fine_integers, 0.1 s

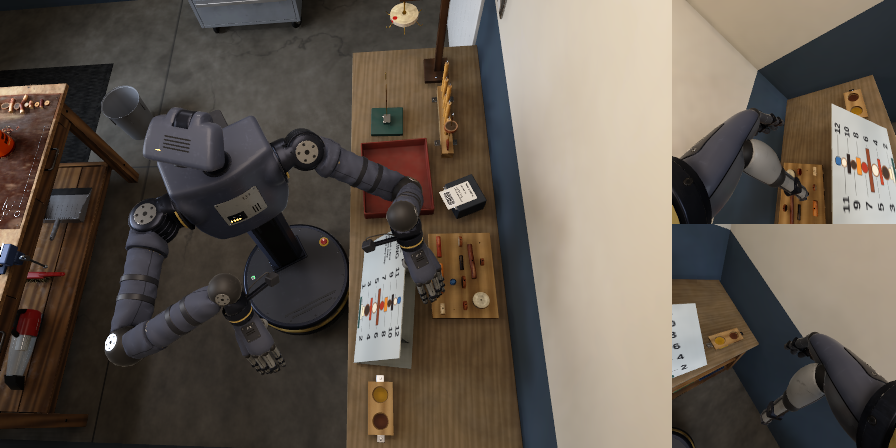R 497 -76 1263, 0 0 -100, 100 0 0, 96, tips 15 -12 123, 21 106 124, 4 106 125, -13 107 122, -28 104 102. L 516 326 1218, 0 0 -100, -100 0 0, 96, tips 15 12 123, 21 -106 124, 4 -106 125, -13 -107 122, -28 -104 102. Camera 785 113 2424, -39 8 -92, 44 89 -12
49730,-7602,126311,-22206,-22202,-7,9600,1494,-1202,12307,2112,10563,12425,395,10617,12530,-1255,10667,12163,-2815,10435,10223,51577,32567,121842,22209,-22211,-29,9600,1502,1197,12309,2112,-10566,12424,394,-10619,12530,-1257,-10691,12154,-2816,-10437,10222

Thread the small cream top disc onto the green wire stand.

49608,-8274,126263,-22392,-22034,10,9600,1492,-1200,12307,2112,10562,12425,393,10615,12531,-1256,10666,12164,-2815,10434,10224,52039,31940,121826,22030,-22383,-6,9600,1502,1197,12309,2112,-10566,12424,394,-10619,12530,-1257,-10691,12154,-2816,-10436,10223
